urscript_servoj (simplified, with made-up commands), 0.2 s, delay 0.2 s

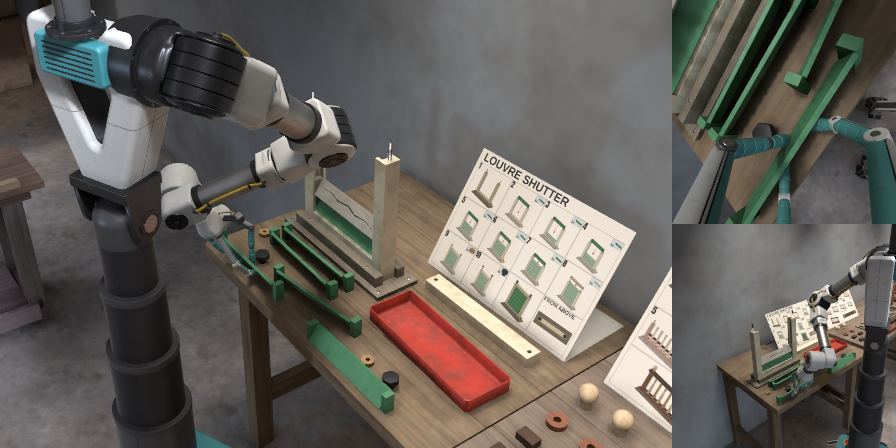R joints 55 7 -130 101 26 -91 -34, 384 11 34, 47 -27 -84, -78 32 -53, 39, tips 0 3 198, 33 20 199, -31 19 199. Torso joints 514. Base. Camera -870 -965 1206, 71 42 -56, 52 -86 0
servoj([0.9679, 0.1247, -2.2622, 1.7628, 0.4456, -1.5932, -0.5877])
rq_move(198)
set_thumb([0.000, 0.003, 0.198])
set_index([0.033, 0.020, 0.199])
set_middle([-0.031, 0.019, 0.199])
set_torso([0.514])
set_base([0.000, 0.000, 0.0000])

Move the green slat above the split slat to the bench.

servoj([0.9376, 0.1369, -2.2387, 1.7449, 0.4158, -1.5924, -0.6126])
rq_move(197)
set_thumb([0.000, 0.009, 0.196])
set_index([0.032, 0.016, 0.198])
set_middle([-0.032, 0.015, 0.198])
set_base([0.000, 0.000, 0.0003])
